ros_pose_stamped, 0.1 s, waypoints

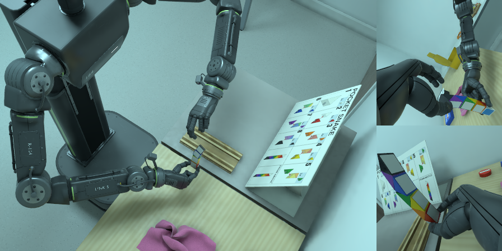R 505 -46 99, 13 92 -37, 99 -13 3, 10, tips 12 23 104, 13 54 106, 5 38 53, -9 36 47, -18 35 43. L 476 5 237, 34 -47 -82, 16 88 -44, 36, tips 13 -15 104, 20 -63 106, 6 -64 105, -8 -34 55, -18 -33 50. Base. Camera 700 -488 1292, -22 41 -88, 83 55 5
right_pose: {position: {x: 0.5047, y: -0.0465, z: 0.0990}, orientation: {x: -0.616, y: -0.555, z: -0.428, w: 0.360}}
right_gripper: {position: 0.0098}
right_thumb: {thumb_x: 0.0122, thumb_y: 0.0234, thumb_z: 0.1041}
right_index: {index_x: 0.0126, index_y: 0.0540, index_z: 0.1057}
right_middle: {middle_x: 0.0054, middle_y: 0.0377, middle_z: 0.0526}
right_ring: {ring_x: -0.0087, ring_y: 0.0357, ring_z: 0.0467}
right_little: {little_x: -0.0183, little_y: 0.0352, little_z: 0.0430}
left_pose: {position: {x: 0.4761, y: 0.0049, z: 0.2368}, orientation: {x: 0.037, y: 0.952, z: -0.237, w: 0.189}}
left_gripper: {position: 0.0362}
left_thumb: {thumb_x: 0.0128, thumb_y: -0.0149, thumb_z: 0.1041}
left_index: {index_x: 0.0198, index_y: -0.0634, index_z: 0.1056}
left_middle: {middle_x: 0.0056, middle_y: -0.0640, middle_z: 0.1049}
left_ring: {ring_x: -0.0083, ring_y: -0.0343, ring_z: 0.0550}
left_little: {little_x: -0.0181, little_y: -0.0329, little_z: 0.0499}
base: {forward: 0.0000, left: 0.0000, turn_left: 0.000}

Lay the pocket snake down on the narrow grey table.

right_pose: {position: {x: 0.5246, y: -0.0468, z: 0.1023}, orientation: {x: -0.680, y: -0.473, z: -0.425, w: 0.365}}
right_gripper: {position: 0.0000}
right_thumb: {thumb_x: 0.0136, thumb_y: 0.0372, thumb_z: 0.1003}
right_index: {index_x: 0.0151, index_y: 0.0397, index_z: 0.1009}
right_ring: {ring_x: -0.0081, ring_y: 0.0342, ring_z: 0.0479}
right_little: {little_x: -0.0177, little_y: 0.0343, little_z: 0.0429}
left_pose: {position: {x: 0.5168, y: -0.0045, z: 0.2330}, orientation: {x: 0.088, y: 0.933, z: -0.198, w: 0.288}}
left_thumb: {thumb_x: 0.0129, thumb_y: -0.0143, thumb_z: 0.1044}
left_index: {index_x: 0.0208, index_y: -0.0641, index_z: 0.1057}
left_middle: {middle_x: 0.0062, middle_y: -0.0642, middle_z: 0.1054}
left_ring: {ring_x: -0.0083, ring_y: -0.0344, ring_z: 0.0540}
left_little: {little_x: -0.0178, little_y: -0.0331, little_z: 0.0492}
base: {forward: 0.0004, left: 0.0006, turn_left: 0.000}
